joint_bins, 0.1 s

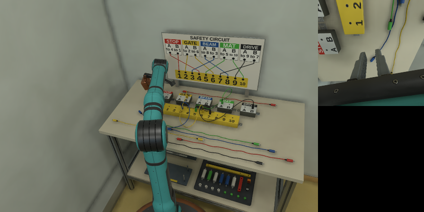R joints -20 1 98 10 79 -84, 622 245 170, -3 17 -98, -98 -21 -1, 20. Base. Camera -440 -353 1150, 66 38 -66, 39 -91 -14

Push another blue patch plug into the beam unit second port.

131 124 139 153 114 126 47 128 128 128
